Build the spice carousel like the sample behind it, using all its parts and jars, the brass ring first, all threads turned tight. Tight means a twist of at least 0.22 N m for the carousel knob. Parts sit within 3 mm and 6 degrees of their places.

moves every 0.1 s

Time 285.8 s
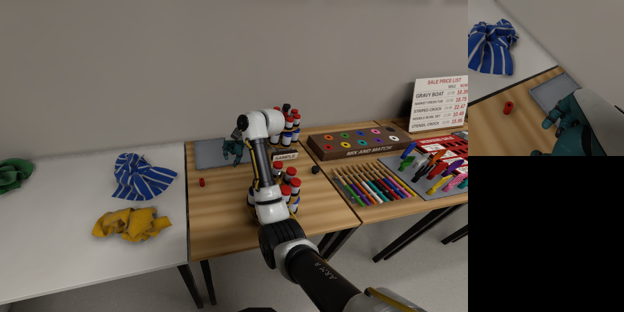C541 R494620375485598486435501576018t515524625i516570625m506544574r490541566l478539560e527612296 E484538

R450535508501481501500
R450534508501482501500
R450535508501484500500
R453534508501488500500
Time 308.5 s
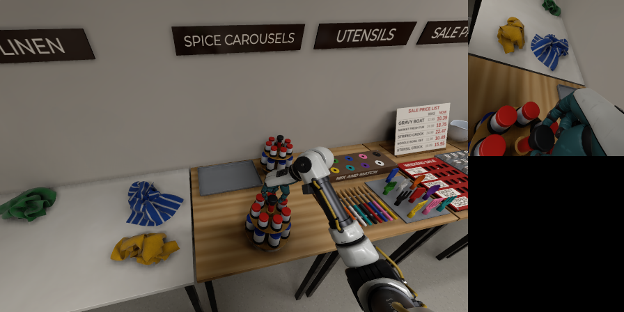C538 R533637357501600500402501522018t515525624i515572626m506543574r490541566l479539559e572618283 E484538

R498497499500473501500t500503500i500501500
R499498498500506501500t500502499i501496499
R500498498500535500500t500507498i501491498m500500498r500500499l500500499
R500499498500555500500t500512497i501488498m500500497r500500497l500500497
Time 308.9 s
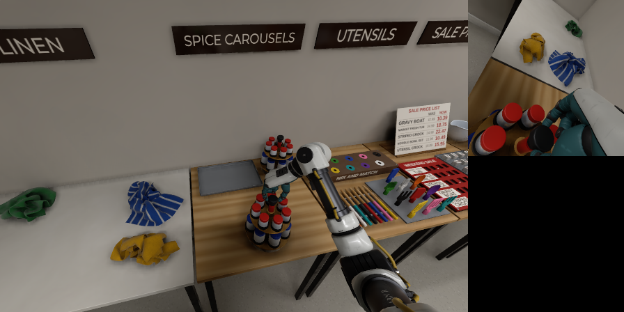C538 R533636357500600500400500508018t515524624i516571625m506543574r490541566l479539559e572617284 E484538

R499499499500562500500i501488498m500500497
R499498499500561500500t502510498m500500497r500500497l501500497
R499498500500558500500m500500497r500500497
R499499500500556499500m500500497l501501498
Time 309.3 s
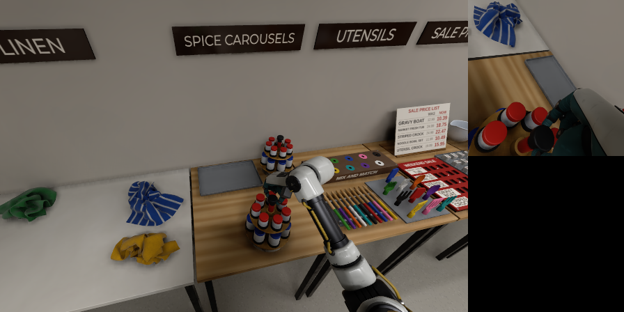C538 R533636357499600500441500581016t515526624i516571625m506543570r490540561l479540555e567626272 E484538

R499499500500555499500m500500497r500500497l500500498
R499498499500554499500
R500499499500555499500m500500497r500501497l500500498
R500499499499556499500
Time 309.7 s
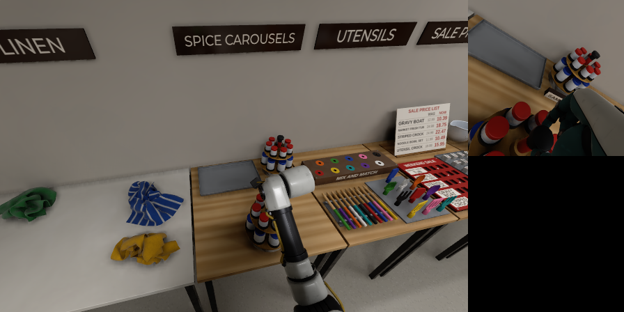C538 R533636357499600500499500600016t515525624i516570625m506543567r490540559l479540553e540633268 E484538

R500499499499558498500
R500499499499561498500t501509498i501490498m500501498r500501498l500501499
R500499499499563498500t501510498
R500499499500563499500
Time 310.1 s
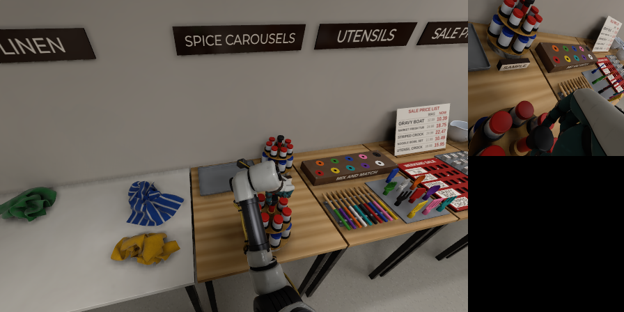C538 R533637357499600500576501565017t516525624i516570625m506544564r490542556l478541551e520629273 E484538

R500498498500547499500t500504499i500496499r500500501
R500498498500525499500t500499500i500501500m500499501l500499501
Rt500498500i500503500
Rt500497500i500504500
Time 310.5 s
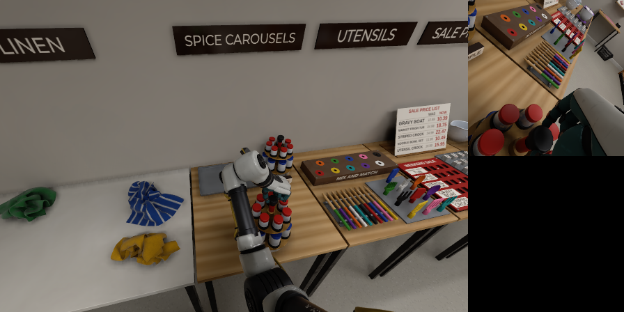C538 R533637357500600500596500528019t515523624i516571625m507543564r490542557l478540552e516625279 E484538

hold
Ri500501500
Rt500498500m500500504r500499502l501500502
Rm500500506r500500504
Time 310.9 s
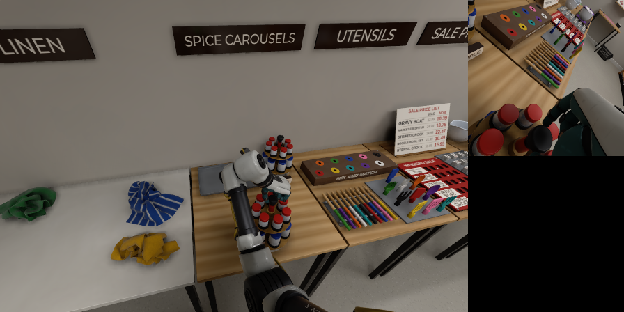C538 R533637357500600500596500528023t515521624i516574625m507543565r490541558l478540553e516625280 E484538

Ri499500500m500500506r500499503l501499505
R499498499500484500500m500500505l500499504
R500498499500461500500m500500504r500500502l500500504
R500499498500444500500r500500502l500500502
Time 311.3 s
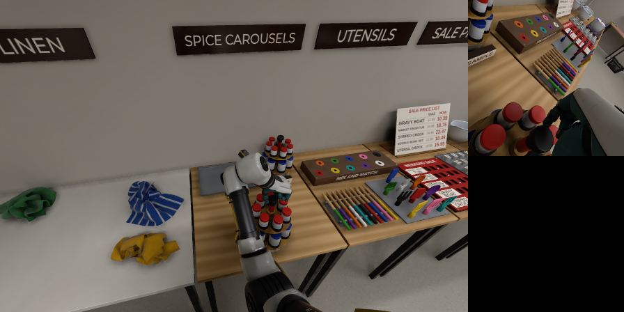C538 R533637357500600499588501547024t515520624i515574625m507543573r491541561l479539558e518627276 E484538

R500498498501438500500l500500502
R500498498501439500500r499500502
R500498499501440500500
R499498500500443500500r500500502
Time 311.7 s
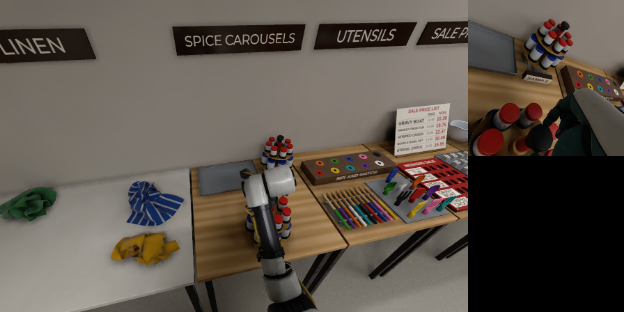C538 R533637357501600500529500596024t515520624i515574625m507543574r490541564l478539560e532633269 E484538

R499498500500444501500
R499498499500446501500
R499499498500446501500r500499501
R499499498500446501500
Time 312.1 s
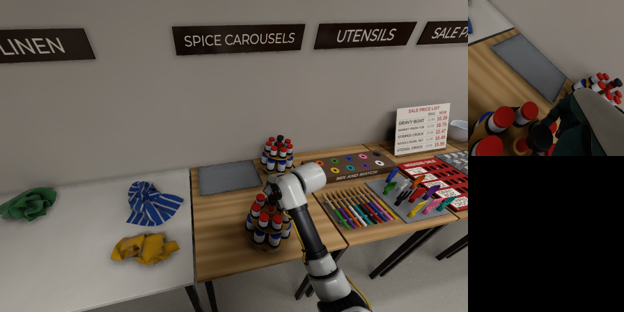C538 R533637357501600500459500591024t515520624i515574625m507543574r490540566l478539560e559630270 E484538

R499499499499442501500
R499498500499440501500t500504500i500497500
R499497500499438501500t500505500i500495500
R500497500500439501500i500495500
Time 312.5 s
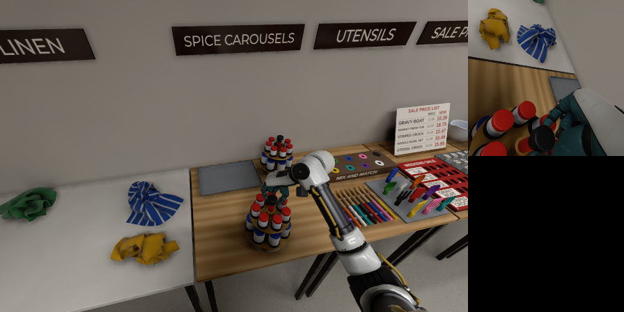C538 R532637357501600500411501546021t515522624i515573625m507543574r490540566l478539560e573619280 E484538

R500497500500455501500t499504500i500499500
R499498500500479501500t499501500
R500499499500512500500t500503499i501495499
R500499498500540499500t500508498i501490498m500500498r500501498l501500498
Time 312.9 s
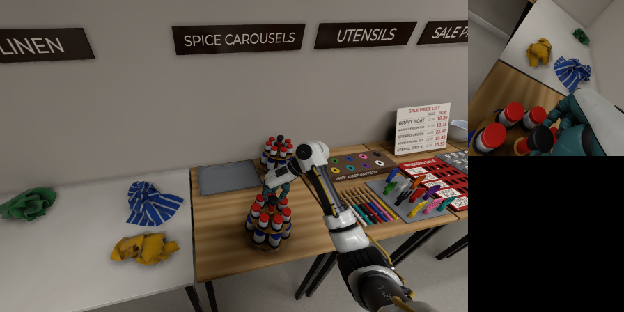C538 R533637357500600500400500504018t515524625i515571625m507543574r490540566l478539560e570616286 E484538

R500499498500557499500t500512497i501488497m500500497r500500497
R499498498500563500500t501510498m500500497r500500497l501500497
R499498499500561500500t503509498i502487497m500500497r500500497
R499498500501560500500i502488497m500500497r500500497l501500497
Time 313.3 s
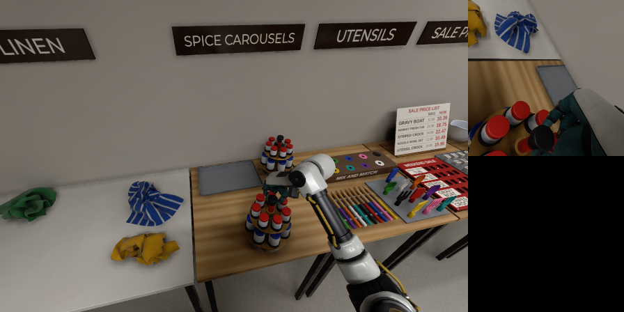C538 R533637357500600500423500564016t514526624i515570625m507543571r490540563l479539557e571624274 E484538

R499498500501557500500m500500497r500500497
R499498499500555499500m500500497r500500497l500500498
R500498498500554499500m500500497r500501497l500500498
R500498499500556499500
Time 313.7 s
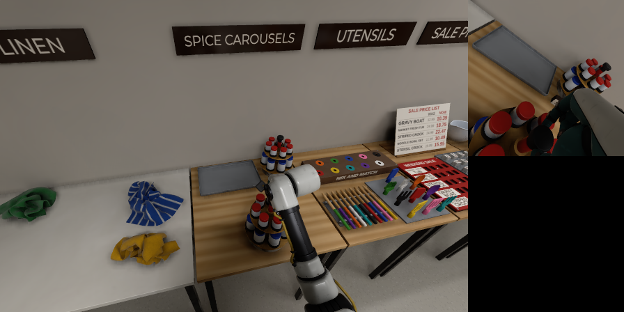C538 R533637357499600500493500600016t515525624i516570625m507543566r491540559l479539554e546633269 E484538

R500498499500558499500i500489498m500501497r500501498l500501498
R499498498499560499500
R499498498499561499500
R499498499499563499500t500510498m500501499r499501499l500501499
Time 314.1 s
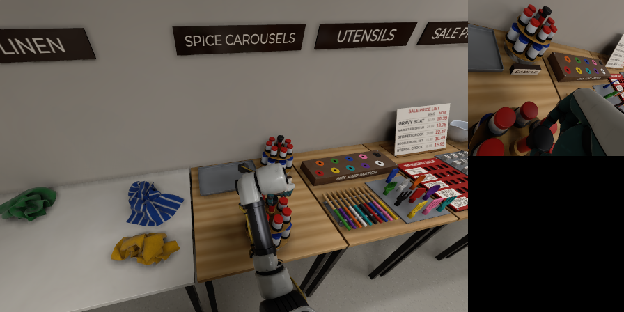C538 R533637357499600500564501577017t516525624i515570625m507544563r491541557l479540552e523631271 E484538

R500498499500561499500t500508498i501491498
R500498498500543498500t500503499i500497499r500501500
R500498498500519499500t500499500i500501500m500499501r501499501l500499501
R499498498500485500500t501498500i500504500
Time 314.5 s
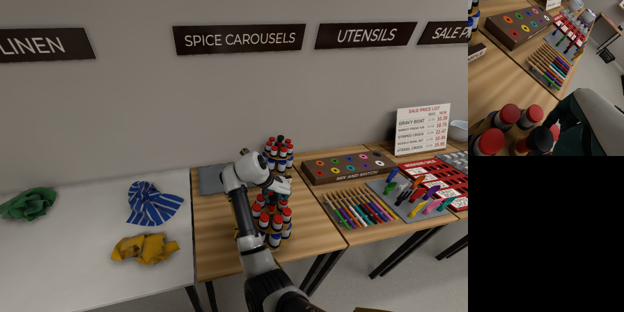C538 R533637357500600500596500529019t516523624i515570625m507545563r491541557l478541551e517625279 E484538

R500498498500458501500t501497500i500504500
R500498498500442500500
R500498499501437500500t499498500m500500503r500500502l501500502
R499498500501438500500m500500506l501499504
